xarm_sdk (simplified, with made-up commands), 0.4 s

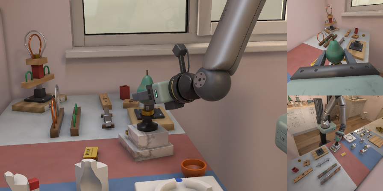R 498 -84 941, 48 -82 -31, -87 -50 0, 57. Base. Camera 633 744 1170, -15 -95 -27, -99 15 -1
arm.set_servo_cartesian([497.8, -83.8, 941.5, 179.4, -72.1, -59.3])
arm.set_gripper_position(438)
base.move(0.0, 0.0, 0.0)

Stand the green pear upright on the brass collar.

arm.set_servo_cartesian([497.7, -83.8, 937.3, 181.7, -72.1, -61.5])
arm.set_gripper_position(361)
base.move(0.0, -0.1, 0.0)
